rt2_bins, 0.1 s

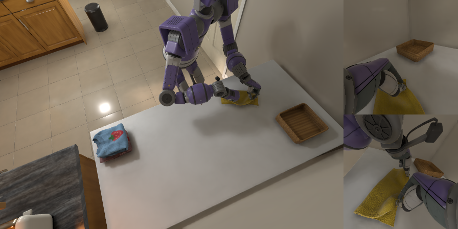R 384 -90 863, -12 20 -97, 80 60 2, 0, tips 16 39 123, 16 55 124, 7 45 63, -11 44 55. L 493 -2 862, 29 -30 -91, -76 -65 -3, 0, tips 18 -41 123, 17 -57 124, 7 -45 63, -10 -43 56. Base. Camera 565 -756 1833, -37 30 -88, 75 66 -9

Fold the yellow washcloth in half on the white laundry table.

0 125 131 132 128 128 128 255 128 128 128 128 128 128 128 128 128 128 128 128 126 131 132 128 128 128 255 128 128 128 128 128 128 128 128 128 128 128 128 128 128 128
